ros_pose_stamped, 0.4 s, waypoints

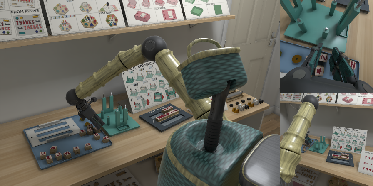R 789 -168 64, -15 -51 -84, -96 28 0, 31. Camera -225 672 914, 58 -68 -45, -75 -66 3
pose: {position: {x: 0.7885, y: -0.1679, z: 0.0635}, orientation: {x: 0.576, y: -0.769, z: 0.167, w: 0.223}}
gripper: {position: 0.0309}

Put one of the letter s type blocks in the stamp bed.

pose: {position: {x: 0.7890, y: -0.1683, z: 0.0465}, orientation: {x: 0.573, y: -0.771, z: 0.166, w: 0.223}}
